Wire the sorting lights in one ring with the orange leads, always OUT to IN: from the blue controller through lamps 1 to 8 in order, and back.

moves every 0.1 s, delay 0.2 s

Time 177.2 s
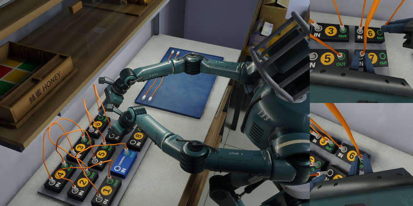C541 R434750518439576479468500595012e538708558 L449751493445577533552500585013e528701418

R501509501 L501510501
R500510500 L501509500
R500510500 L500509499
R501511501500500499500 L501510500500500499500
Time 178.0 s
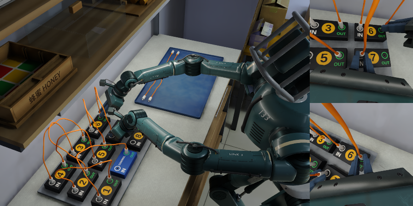C541 R434753519438576479468500595012e538710558 L449755493444576534552500585013e528704418

R502521501
L502516498
hold
hold
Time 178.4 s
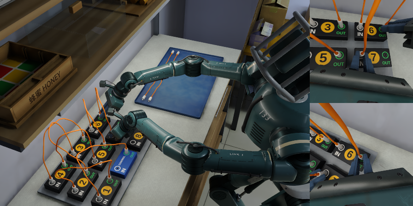C541 R434755519439576480468500595013e538710557 L449756493445576534553500585013e528705419

R501511501501500497500 L501511499498500497500
R501505501500500498500 L501505499498500498500
R500501500500500499500 L500502499499500498500
R500499500 L500499500500500499500
R500498500
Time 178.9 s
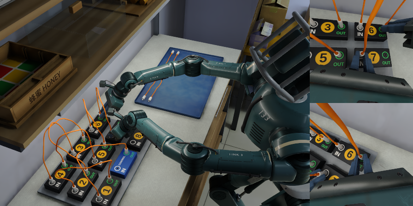C541 R434755519439576479468500595012e538710558 L449756493445576534553500585013e528704419

L500498500
hold
hold
hold
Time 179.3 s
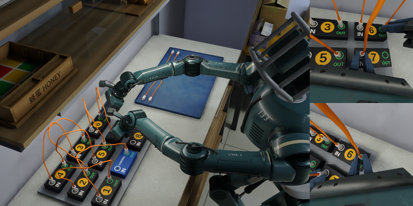C541 R434755519439577480468500595012e538710558 L449756493446577534553500585013e528704418

hold
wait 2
R500498500500500501512 L500498500500500501511
hold
hold
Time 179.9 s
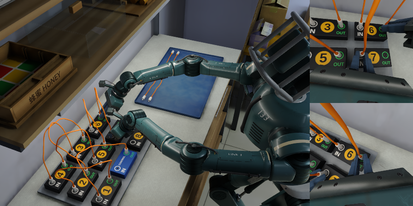C541 R434755519440577480468500595012e538710558 L449756493446577534553500585013e528704419

hold
R504493502 L507494497
R512476503 L520477493
R513459504 L523460493
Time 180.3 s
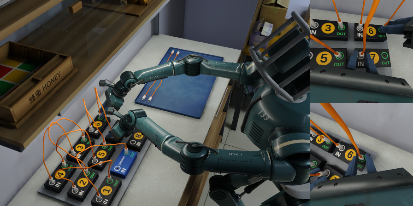C541 R434754519439576479468500595024e538710558 L449755493445576534553500585024e528704418

R507452502 L517452499
R501450500 L509450503
R500448499 L503448503
R500446499 L501446501
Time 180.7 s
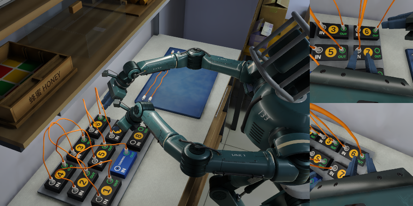C541 R438739520439576480468500595024e540703563 L456740492445576534553500585024e528694410

R500447500 L500447500
R500452500499500500500 L499452500
R500462500 L499462500
R500476499 L500475501
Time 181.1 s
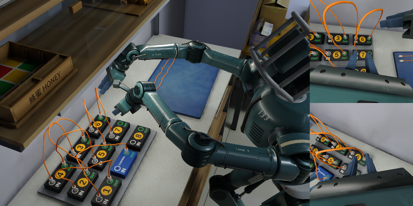C541 R438717520439577480468500595024e539693560 L457718492445576534553500585024e530684412

R499489500
R499498500
hold
L500500500
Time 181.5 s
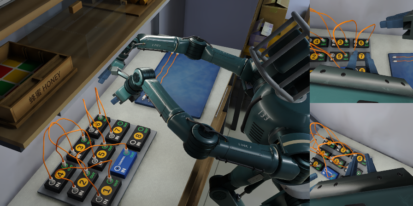C541 R438705520439576479468500595024e539687558 L458706492445576534553500585024e531679414

hold
hold
B499496497
B497491493
B495484488
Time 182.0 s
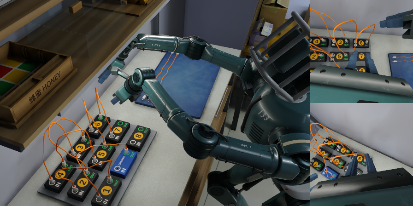C541 R438705520439576479468500595024e539687557 L457707492445576534553500585024e531679414

B494478483
B493473478
B491469475
B490467473
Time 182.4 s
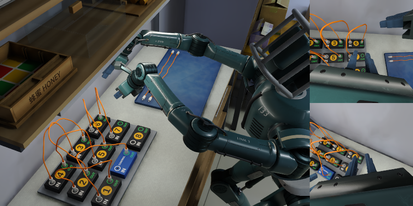C541 R442705532438576482472500596024e544687566 L460706503446576536555500583024e531679423

B490465472
B490465472
B490466473
B490469475
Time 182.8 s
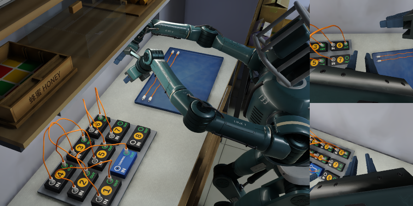C541 R452705559437576486479500598024e556687585 L468707530449576540562500579024e532679444

B491472478
B493477482
B495482486
B497489490
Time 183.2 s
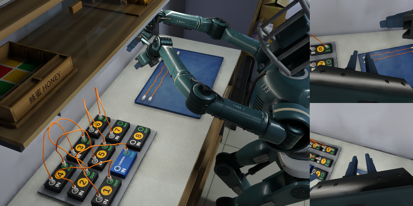C541 R464705585436576491486500599024e570687603 L478707554452576543567500574024e536679464

B499495495
B500497497
B500492494
B500485489
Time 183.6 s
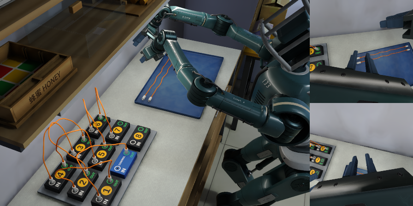C541 R469705596436576493490500599024e576687610 L482707564454576545570500572024e537679472

B500479484
B500474479
B500469476
B500466474
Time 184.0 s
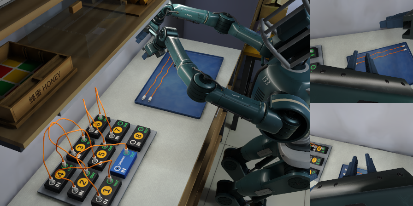C541 R473705605436576495493500600024e580687617 L485707574455576546572500570024e537679480

B499465472
B499464471
B499465472
B500467474
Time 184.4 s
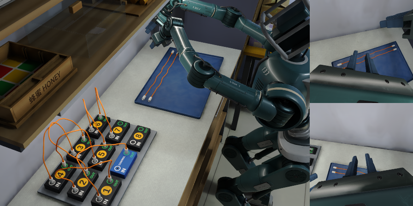C541 R485705631436576500500500600024e592687634 L494707598459576550577500564024e539679501

B500470476
B500474479
B500479483
R500500499 B500485488
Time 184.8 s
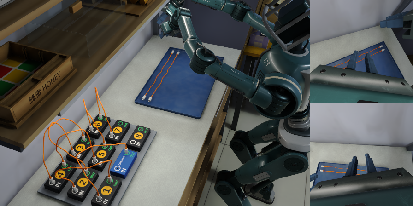C541 R499705656436576505508500600024e606687651 L506707623463576553582500558024e543679522

B500491493
hold
hold
hold
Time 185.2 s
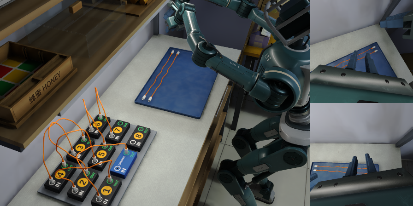C541 R507706668436576507512500599024e614687659 L513707635465576554584500554024e546679532

hold
hold
R504512498504495495500 L495511486494503500500
R508523495508491489500 L490523473487507500500
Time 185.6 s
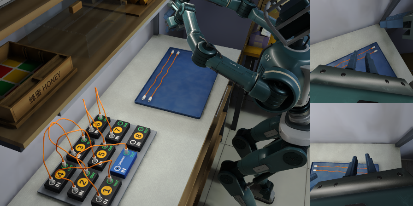C541 R507706668436576508512500599024e614687659 L512707634465576554584500554024e546679532

R509529494509489487500 L487528467485508500500
R509527495509489487500 L489526468485508500500
R510526497509489487500 L490526468484508500500
R509525497509489487500 L490525470484508500500
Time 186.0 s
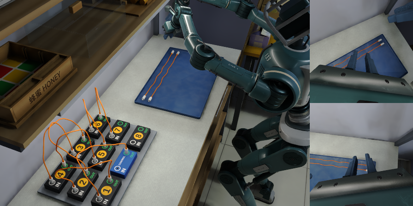C541 R509713666444583509501490599024e613689658 L509714626469584545588507547024e543681529

R509524497509488487500 L489523471485508500500
R509523497509488487500 L489522471485508500500
R509521498509489487500 L490522471484508500500
R508521498509489487500 L491521473484508500500
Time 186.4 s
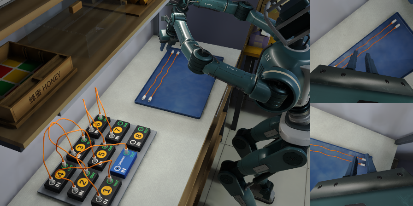C541 R513724665459590513481478596024e610690656 L505724613474592529593516534024e541684525

R508520499509489487500 L491519474485508501500
R508520500509489487500 L491518475485508501500
R508518500509489487500 L491517475485508500500
R507517500509489487500 L492517477484508500500
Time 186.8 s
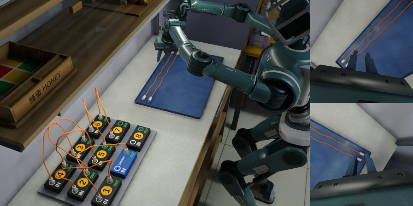C541 R516732665471594520464470588024e607692653 L502732602477596512596521520024e540686525

R507515501510489487500 L492516477484508500500
R507515501510489487500 L492515478485508500500
R507514502509489487500 L491513479485508500500
R506513501509489487500 L492513480485508501500
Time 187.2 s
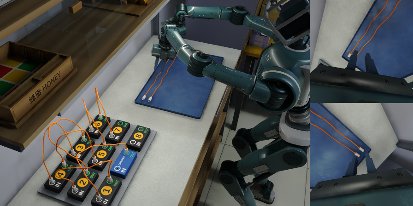C541 R520741665486594531442467574024e603693649 L498741590477597491597523501024e541688527

R506512502509489487500 L493512481485508501500
R506511503509489487500 L493511481485508500500
R505510504509489487500 L493510482484508500500
R505510504509489487500 L494510483484508500503
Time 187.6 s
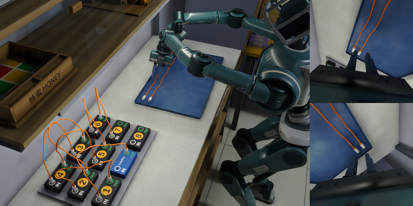C541 R522746666496591542427469560024e600695645 L496746583475594475597522487024e541690529

R505509504509489488500 L494509484485508501500
R505508504509489488500 L494507485485508501500
R504506504510489487500 L494506486485508500500
R503505504509489487500 L495505487485508500500
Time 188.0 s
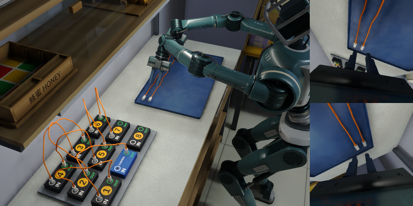C541 R525751668505583556412478541024e597697642 L493750574471585455594516469027e543693533

R503504505509489487500 L496505488485508500500
R503504506509489488500 L496504490485507500500
R502503505508491489500 L496503492487506500500
R501502504506493492500 L496502494491505501500
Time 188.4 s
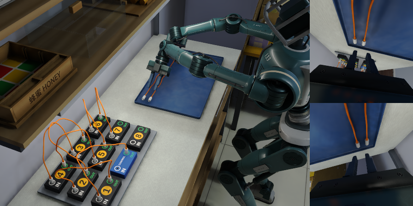C541 R526753670509572569403490524024e595699639 L490753568465573441589507456027e544696536

R501503504503496496500 L497503495495503500500
R502503505 L497503495
L497502497
hold
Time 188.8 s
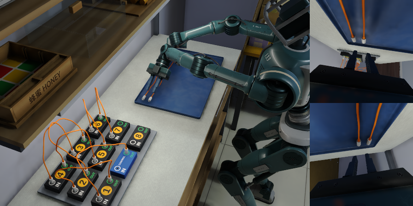C541 R527754672509564576401500512024e595701638 L489754565461564434586500449027e545699538

R500500500 L500500500
hold
R500503500 L500502500
R499516500 L499515501500501500500
R499528500 L499528502
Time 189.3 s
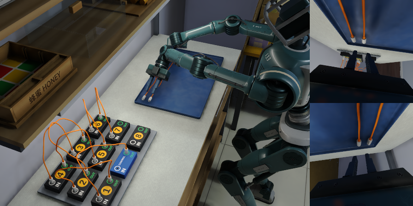C541 R527755673509564576401500512024e595701638 L488754565461564434586500449027e545699538

R499528501 L499528501500501500500
R500519501 L499519500
R500510500 L500510500
R500506499 L501506501
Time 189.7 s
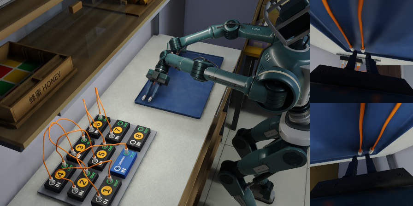C541 R527764673510564576401500513024e594707636 L488763565461564434585499448027e546705540

R500503500 L500503500
L500502500
hold
R500502500500500499476 L500502500500500500473
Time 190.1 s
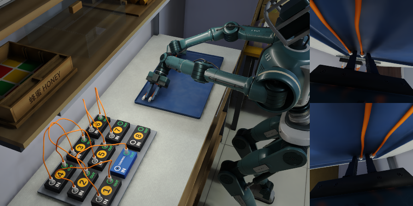C541 R527767673509564576401499513024e594709635 L488766565460564434585500448027e547707540

hold
hold
hold
hold
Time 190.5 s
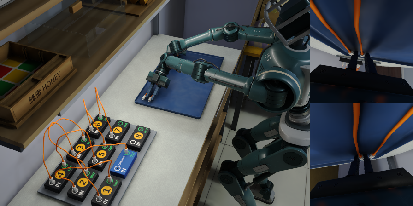C541 R527767673509564576401500512014e594709634 L488766565460564434585500448016e547707540

hold
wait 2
R501483498498502502500 L503484500503499499500
R501466496496505505500 L507467499506497498500
R500461495493508510500 L509461499511495498500
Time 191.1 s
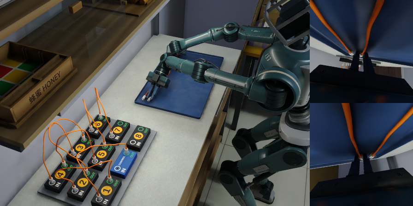C541 R527766673510564576401500513013e594709634 L488766565460564434585500448013e547707541

R498472494492510512500 L511472500514494498500
R496480495491512513500 L510480500514493498500
R495484494491512513500 L509483501514493497500
R495486494491512514500 L509486501515494497500
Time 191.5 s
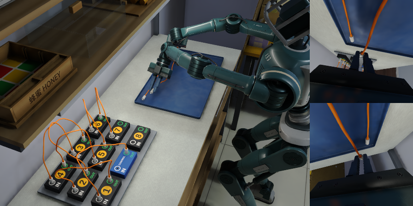C541 R526752671509573568404488525013e596700640 L492752565465575444589507454013e542694531

R494490494491512514500 L508489502515494498500
R493493493491512513500 L507492502515493498500
R493494493492512513500 L506494502515493498500
R493495493492512514500 L506496502515494497500
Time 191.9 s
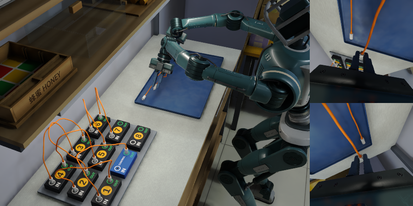C541 R524747668504583555414475545013e597696641 L496746566472587459593513465013e538688521

R492495493491512514500 L505495502515494497500
R490495492491511513500 L504494504515493498500
R489494492491511513500 L502494505515493498500
R487494492491512514500 L501495506515494498500
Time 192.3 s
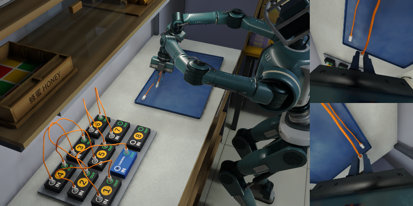C541 R521745665496590543429467563013e599695643 L498744567478595477596517478013e536687511

R486494491491512514500 L500495508515494498500
R485494489492512513500 L499494511514494498500
R484494487492512513500 L499494514515494497500
R482495486491511514500 L498494516515494497500
